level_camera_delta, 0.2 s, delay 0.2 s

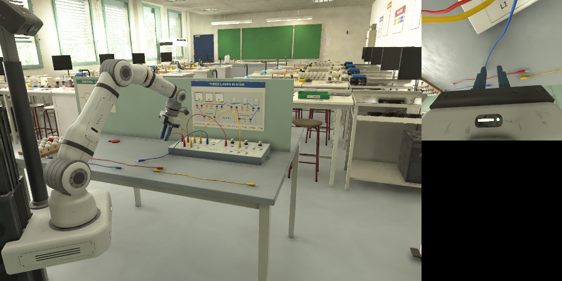R -242 407 1420, -35 94 -1, 68 24 -69, 24. Base. Camera 525, -1 29 96, 100 3 0

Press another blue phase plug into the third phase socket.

R416531487462525529500 B500500500
